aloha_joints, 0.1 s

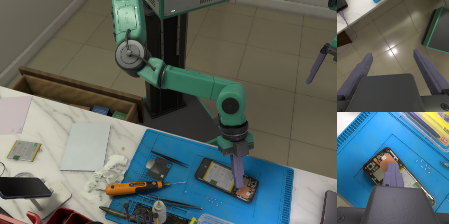R joints 54 23 -65 75 30 -72 59, 648 -145 37, 52 -9 -85, -17 -99 0, 0. L joints 102 32 -95 74 104 -87 -28, 575 149 195, 4 -14 -99, -94 -34 1, 80. Torso joints 683. Camera 903 -479 786, -57 28 -77, 44 90 0
[1.786, 0.554, -1.657, 1.287, 1.807, -1.521, -0.487, 1.00, 0.950, 0.408, -1.134, 1.314, 0.522, -1.253, 1.030, 0.00, 0.683]

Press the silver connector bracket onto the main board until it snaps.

[1.785, 0.554, -1.657, 1.286, 1.808, -1.521, -0.488, 1.00, 0.943, 0.401, -1.142, 1.296, 0.508, -1.231, 1.035, 0.01, 0.683]
